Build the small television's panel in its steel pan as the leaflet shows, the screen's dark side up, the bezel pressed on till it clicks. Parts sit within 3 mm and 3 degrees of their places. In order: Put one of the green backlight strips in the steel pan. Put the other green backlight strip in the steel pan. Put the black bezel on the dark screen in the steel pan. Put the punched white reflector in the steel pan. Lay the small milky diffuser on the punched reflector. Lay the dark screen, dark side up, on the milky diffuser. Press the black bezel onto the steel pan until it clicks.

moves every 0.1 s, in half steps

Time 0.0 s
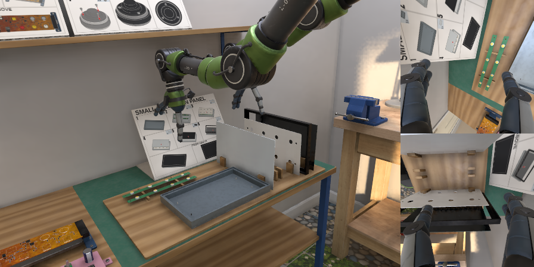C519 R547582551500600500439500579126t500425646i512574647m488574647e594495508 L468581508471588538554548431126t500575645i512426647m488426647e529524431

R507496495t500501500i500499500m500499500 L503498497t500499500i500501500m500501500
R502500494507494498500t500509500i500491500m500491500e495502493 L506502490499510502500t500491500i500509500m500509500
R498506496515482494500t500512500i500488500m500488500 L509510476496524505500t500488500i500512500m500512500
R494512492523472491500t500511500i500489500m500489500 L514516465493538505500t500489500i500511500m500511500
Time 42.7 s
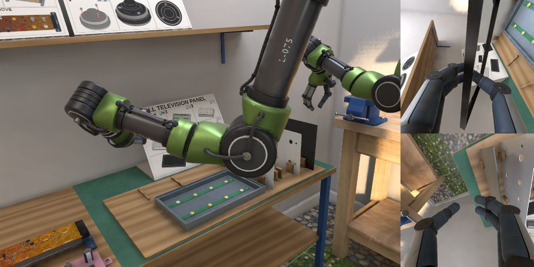C519 R609580539496599516405502469027t500477646i512522647m488522647e633550450 L460563450542518589488598486000t500507644i512493646m488494646e522555383

R382506498487478494500 L393518419497486500500
R383506496488478495500 L395514417497488500500
R383506496488476495500 L396510418494488500500
R385512495488476495500 L395506417494490500500
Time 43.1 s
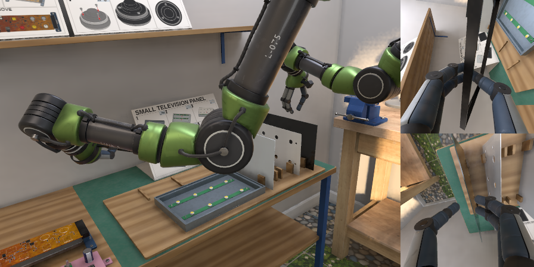C519 R588581538499600508410503456027t500477646i512522647m488522647e623544456 L440566436535519592490598483000t500507644i512493646m488494646e510550380

R387520494487476497500 L395502417493490499500
R391534493488478498500 L396500415493490499500
R403544492490480499500 L397498414493490499500
R435534493 L397496414493490499500
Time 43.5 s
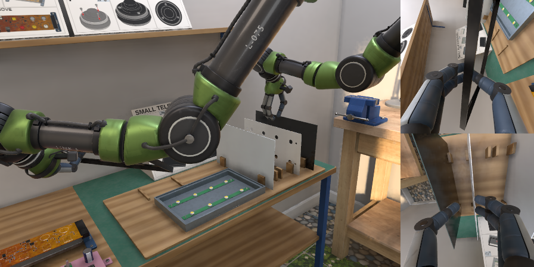C519 R569587537501600501417501445027t500477646i512522647m488522647e612537461 L421567421530523593492597479000t500507644i512493646m488494646e495542375

R470518496496494502500 L403494419493490499500
R494504498499498502500 L435494443
L470494470
hold
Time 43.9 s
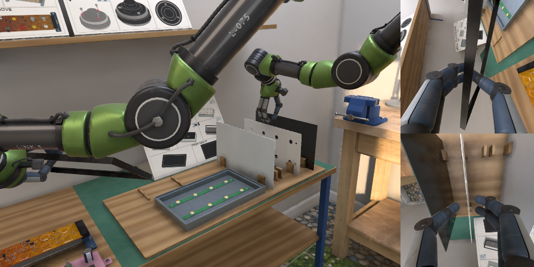C519 R566589537500600500418500443027t500477646i512522647m488522647e609535462 L410566412527525593493597476000t500507644i512493646m488494646e483533371

hold
Lt500474485i500525485m500526485
hold
R503498497
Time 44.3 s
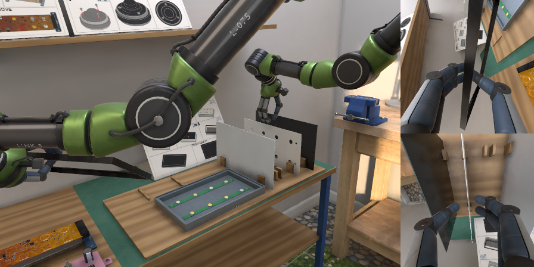C519 R567589537500600500418500443027t500477646i512522647m488522647e610535462 L410566412527525593493597476000t500507644i512494646m488494646e483533371

L506498500
hold
hold
L506496500
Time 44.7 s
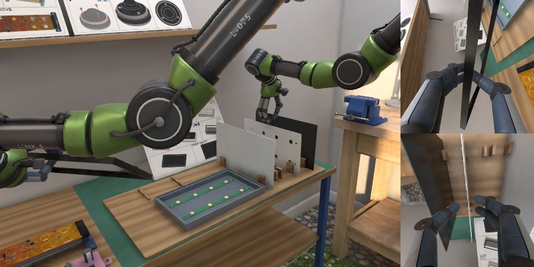C519 R567589537500600500418500443027t500477646i512522647m488522647e610535462 L411566412527525593493597476000t500507644i512494646m488494646e483533371

hold
hold
hold
R501514498t500505500i500495500m500495500
R501530498
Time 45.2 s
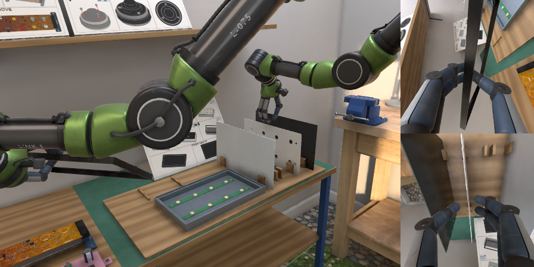C519 R566590537500600500418500443023t500479646i512520647m488520647e610535462 L411566412527525593493597476000t500507644i512494646m488494646e483533371

R503538497t500505500i500495500m500495500
R501536498t500505500i500495500m500495500
R503532497t500505500i500495500m500495500
R503530497t500505500i500495500m500495500
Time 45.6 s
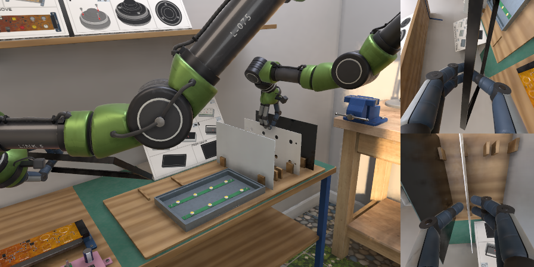C519 R566597537500600500418500443011t500485646i512514647m488514647e609535462 L411566412527525593493597476000t500507644i512494646m488494646e483533371

R504520498t500505500i500494500m500494500
Rt500505500i500495500m500495500
Rt500505500i500494500m500494500
Rt500505500i500494500m500494500
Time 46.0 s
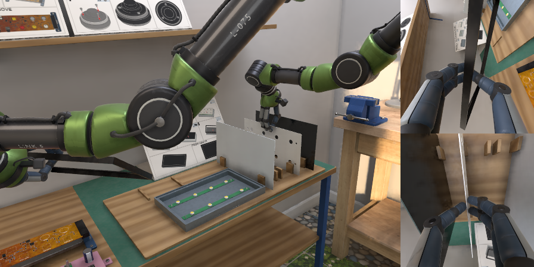C519 R566599537500600500418500443000t500491646i512508647m488508647e609535462 L411566412527525593493597476000t500507644i512494646m488494646e483533371

Rt500504499i500497499m500497499
Rt500515492i500488494m500488494
Rt500526483i500480488m500480488
Rt500530479i500476486m500476486
Lt500475485i500525484m500526484
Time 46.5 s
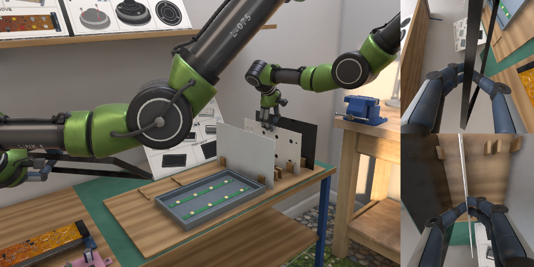C519 R566599537500600500418500443000t500494644i512506646m488506646e609535462 L411566412527525593493597476000t500507644i512494646m488494646e483533371

Rt500528481
hold
hold
R504498501
hold
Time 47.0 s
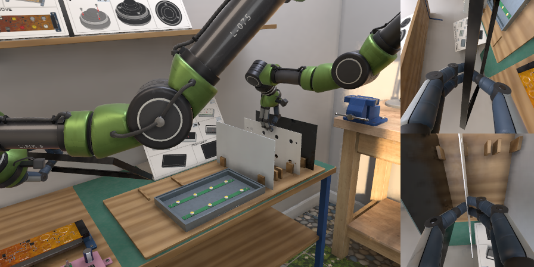C519 R566599537500600500418500443000t500494644i512506646m488506646e609535462 L411566412527525593493597476000t500508644i512494646m488494646e483533371

hold
hold
R504480498
R504460498
R504440498
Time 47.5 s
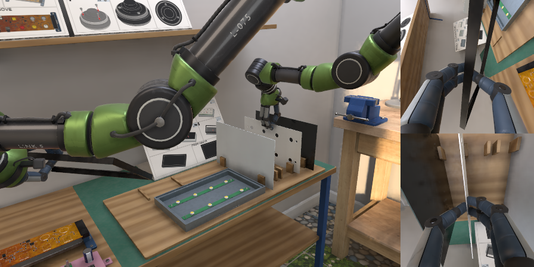C519 R567597537500600500417500443000t500494644i512506646m488506646e610535462 L411566412527525593493597476000t500508644i512494646m488494646e483533371

R504430498
R503422500498500509500
R504418501496500517500
R506420505490500531500
